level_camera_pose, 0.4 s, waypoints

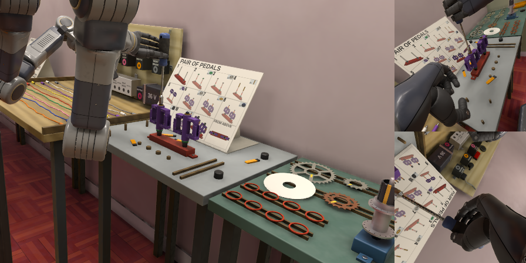R -108 94 1081, 88 16 45, -46 4 88, 23, tips 15 25 124, 22 62 125, 4 65 125, -12 65 121, -28 62 108. L -317 211 1156, 21 93 -29, -98 20 -4, 14, tips 18 -27 106, 17 -67 108, 6 -44 74, -10 -40 66, -21 -39 60. Base. Camera 390, 3 30 95, 100 -9 0
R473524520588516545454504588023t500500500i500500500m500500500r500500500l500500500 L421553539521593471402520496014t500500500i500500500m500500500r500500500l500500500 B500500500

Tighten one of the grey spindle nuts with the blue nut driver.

R473524521593516533466505594008t502540483i499481492m501488496r501496499 Li501500500
